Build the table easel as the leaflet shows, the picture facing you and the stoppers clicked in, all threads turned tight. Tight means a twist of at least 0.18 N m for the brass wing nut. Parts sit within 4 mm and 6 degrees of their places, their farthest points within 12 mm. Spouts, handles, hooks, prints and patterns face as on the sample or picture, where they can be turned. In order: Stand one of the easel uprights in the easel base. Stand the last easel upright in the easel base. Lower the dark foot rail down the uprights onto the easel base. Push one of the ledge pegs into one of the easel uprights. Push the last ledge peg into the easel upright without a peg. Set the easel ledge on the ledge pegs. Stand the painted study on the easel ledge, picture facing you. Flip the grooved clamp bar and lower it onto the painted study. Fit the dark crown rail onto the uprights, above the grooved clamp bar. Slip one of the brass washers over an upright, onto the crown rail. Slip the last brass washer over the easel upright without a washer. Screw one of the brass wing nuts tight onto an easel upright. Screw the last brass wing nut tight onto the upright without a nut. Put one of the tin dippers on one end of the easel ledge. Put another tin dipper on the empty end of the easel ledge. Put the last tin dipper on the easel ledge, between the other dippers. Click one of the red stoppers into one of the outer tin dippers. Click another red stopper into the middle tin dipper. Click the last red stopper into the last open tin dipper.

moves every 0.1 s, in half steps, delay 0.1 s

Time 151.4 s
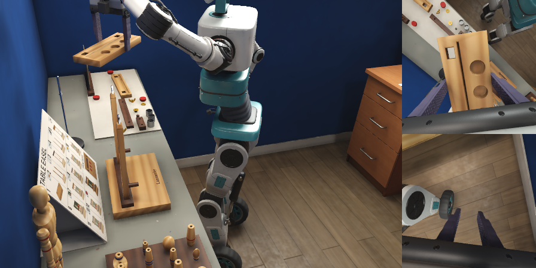C533 R541813716500600500518500598042e578681733 L428624584500600500593500464104e471583530

B500500562
B500500566
B500500564
B500500558
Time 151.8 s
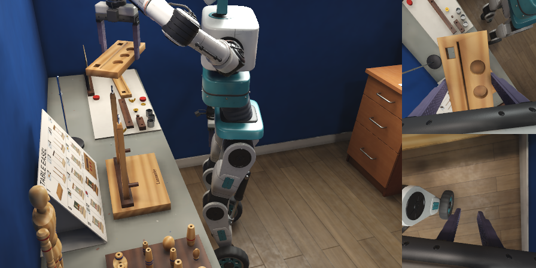C533 R524813714500600500499500600042e558681737 L439624563500600500599500483104e490583518

B500500548
B500500534
B500500517
R502500501 B498500509
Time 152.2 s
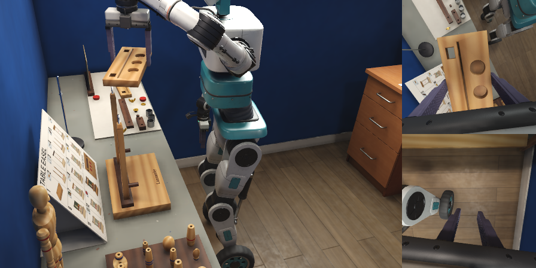C533 R513813710500600500486500599042e542681738 L449624549500600501600500496104e508583511

L498496503 B494500518
L502496501 B488500535
B483499550
B480499560
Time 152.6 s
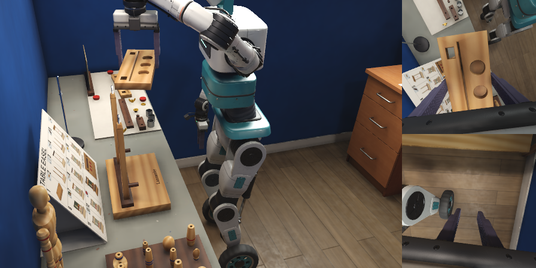C533 R511813708500600500478500598042e538681738 L458624543501600500600499504104e517583510

R498500499 L503496500 B480499564
B481499561
B483499552
B487499539
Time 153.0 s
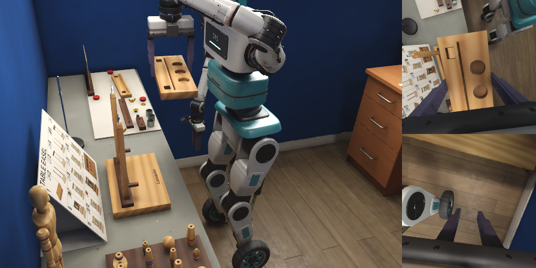C533 R505813703500600500462500592042e525681737 L482624532500600500598500521104e549583509

R502500501 B493500522
L496498502
L494500501
hold
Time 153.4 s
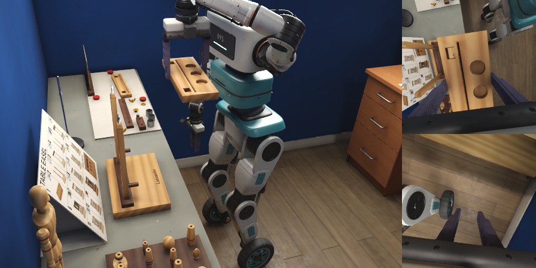C533 R503813701500600500455500589042e521681736 L494624528500600500596500528104e562583511

hold
R502500501
hold
hold
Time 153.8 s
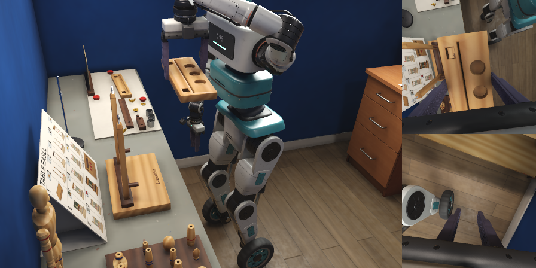C533 R503813701500600500455500589042e521681736 L493624528500600500596500528104e561583511

hold
L493500500
L482502501
L464506501
L450508500
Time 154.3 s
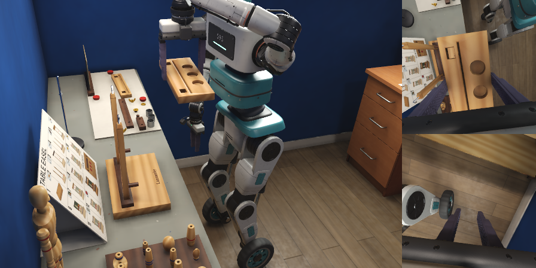C533 R504813701500600500455500589042e521681736 L490625528500600500596500528104e560583511

L438512499
L428514499
L426514500
L427514501500498500500
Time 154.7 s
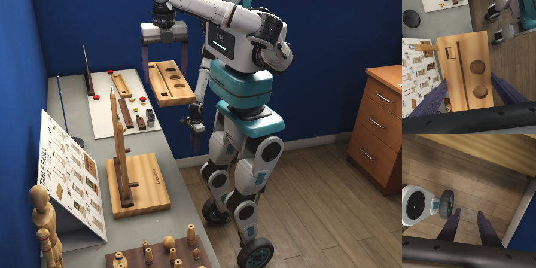C533 R503813701500600500455500589042e521681736 L476628528501600501596499528104e548583515

L428514499
L427514498
L426514500
L428514499
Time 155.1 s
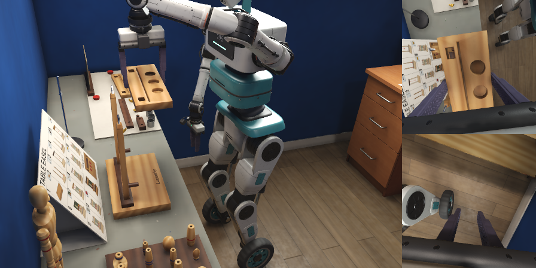C533 R503813701500600500455500589042e521681736 L459632528501600501596499529104e533585522

L436518500
L446522500
L461530499498500499500
L476536499
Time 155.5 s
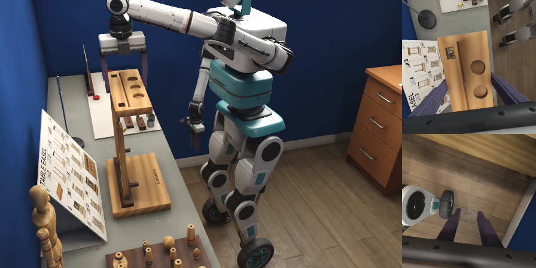C533 R503813701500600500455500589042e521681736 L446637528501600501596499529104e518590533

L490538500
L500536500
L503528500
L500520500
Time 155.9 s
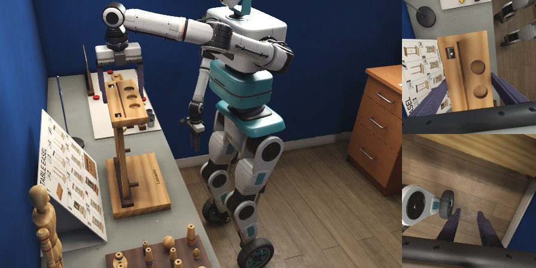C533 R503813701500600500455500589042e521681736 L444645527502600501596498529104e516594533

L500512500
L502504501
hold
L500498500
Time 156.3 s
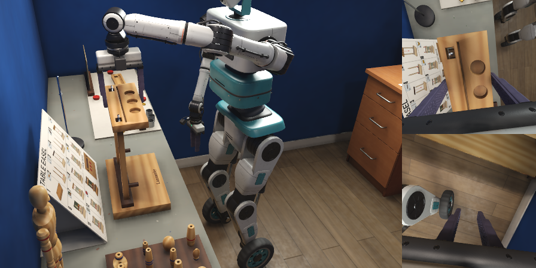C533 R503813701500600500455500589042e521681736 L444649527502600501596498529104e517595531

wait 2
L502500501
L502504501
L500512500
L500524500
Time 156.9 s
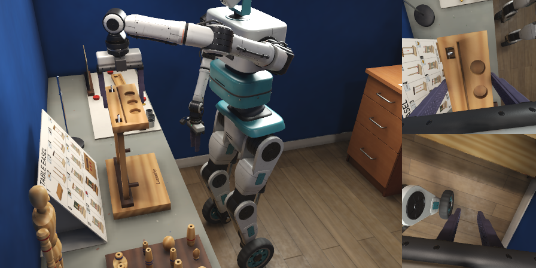C533 R503813701500600500455500589042e521681736 L444650527501600501596498529104e517596531

L500536500
L501546498
L501560498
L501568498e505520484
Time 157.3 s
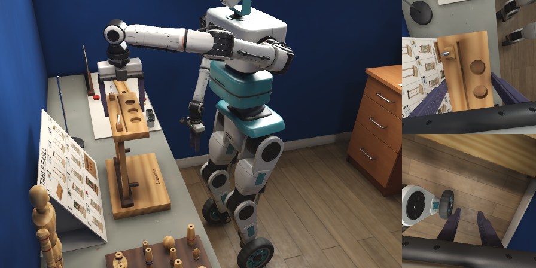C533 R503813701500600500455500589042e521681736 L444659527501600500596499528104e518598528

L501576498
L500578500
L501582498
L501584498
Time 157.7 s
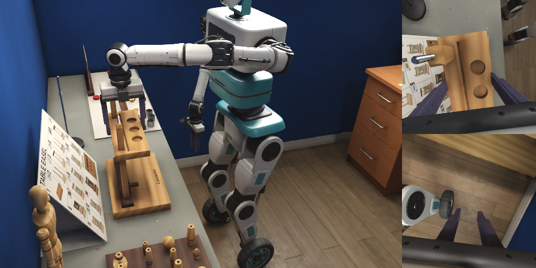C533 R503813701500600500455500589042e521681736 L444677527501600501596498529104e518605524

L500586500
L500582500500500500500
L500570500
L500556500
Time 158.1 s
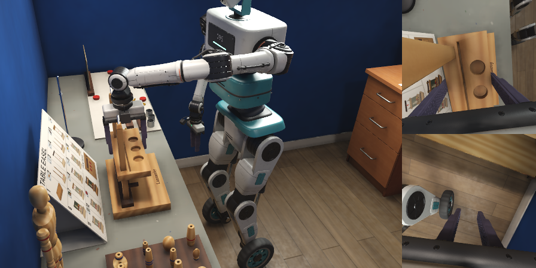C533 R503813701500600500455500589042e521681736 L444696527501600501596498528104e517613522

L500540500497500500500
L500528500496500502500
L500514500
L501506498
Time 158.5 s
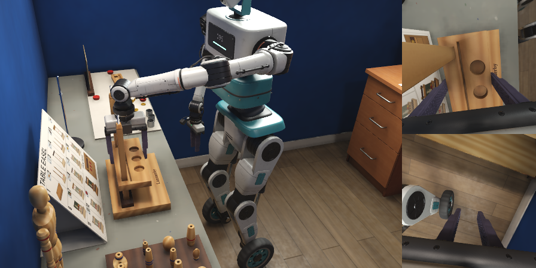C533 R503813701500600500455500589042e521681736 L444705527500600500596500528104e516618522

L501506498
hold
hold
L501506498498500499511
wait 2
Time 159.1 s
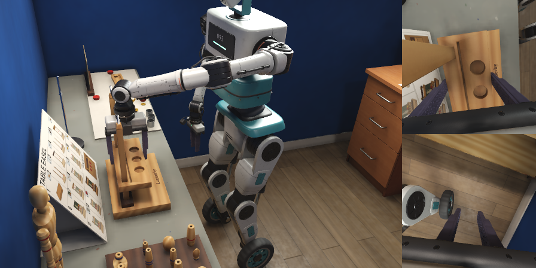C533 R504813701500600500455500589042e521681736 L444705527499600500596500528104e517619522

hold
hold
hold
L502496501
